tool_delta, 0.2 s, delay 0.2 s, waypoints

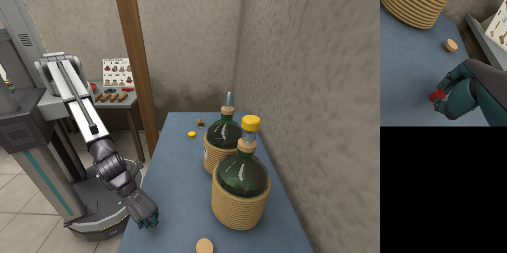R -159 588 327, 0 100 0, 81 1 -59, 16, tips 15 31 122, 24 63 123, 6 62 123, -9 31 78, -18 32 70. Base. Camera 623, -2 54 84, 100 3 0

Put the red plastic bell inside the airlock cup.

R500500499500500500484t501511496i499495499m500495498r500499496l501499496 B500500500
